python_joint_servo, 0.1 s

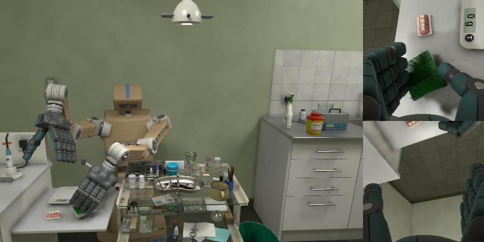R joints 102 37 49 15 -117 -65, 779 -355 1042, 42 -15 -90, 45 89 7, 156, tips 0 -96 181, 43 93 184, 14 93 184, -14 93 184, -43 93 184. L joints 95 -5 33 40 -80 26, 745 -233 799, 17 -60 -78, -97 4 -24, 57, tips 0 42 180, 43 -41 184, 14 -41 184, -14 -41 184, -43 -41 184. Torso joints 222. Camera 1900 -65 1451, -94 23 -24, 23 97 2
right.servo_j([1.780, 0.638, 0.862, 0.255, -2.046, -1.139])
right.gripper.move(0.156)
right.move_thumb(0.000, -0.096, 0.181)
right.move_index(0.043, 0.093, 0.184)
right.move_middle(0.014, 0.093, 0.184)
right.move_ring(-0.014, 0.093, 0.184)
right.move_little(-0.043, 0.093, 0.184)
left.servo_j([1.657, -0.095, 0.574, 0.690, -1.393, 0.457])
left.gripper.move(0.057)
left.move_thumb(0.000, 0.042, 0.180)
left.move_index(0.043, -0.041, 0.184)
left.move_middle(0.014, -0.041, 0.184)
left.move_ring(-0.014, -0.041, 0.184)
left.move_little(-0.043, -0.041, 0.184)
torso.move(0.222)

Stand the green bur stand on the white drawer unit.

right.servo_j([1.780, 0.639, 0.862, 0.256, -2.046, -1.139])
left.servo_j([1.636, -0.101, 0.594, 0.679, -1.389, 0.458])
left.gripper.move(0.043)
left.move_thumb(0.000, 0.032, 0.179)
left.move_index(0.043, -0.037, 0.183)
left.move_middle(0.014, -0.037, 0.183)
left.move_ring(-0.014, -0.037, 0.183)
left.move_little(-0.043, -0.036, 0.183)
